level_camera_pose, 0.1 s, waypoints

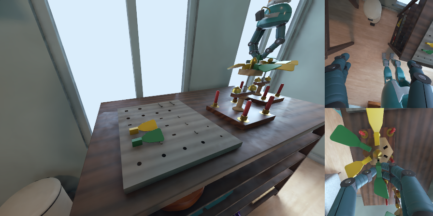R 392 -12 480, 0 100 0, -37 0 93, 7, tips 0 -13 145, 12 11 146, -12 12 146. L -409 -104 67, 0 100 0, 82 0 57, 126, tips 0 75 145, 12 -74 147, -12 -74 147. Base. Head -35 25. Camera 254, 0 42 91, 100 0 0
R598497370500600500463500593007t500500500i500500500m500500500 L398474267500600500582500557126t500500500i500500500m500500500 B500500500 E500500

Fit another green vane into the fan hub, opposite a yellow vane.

R598500370500600501466499594000t500509496i500492496m500493497 E501500
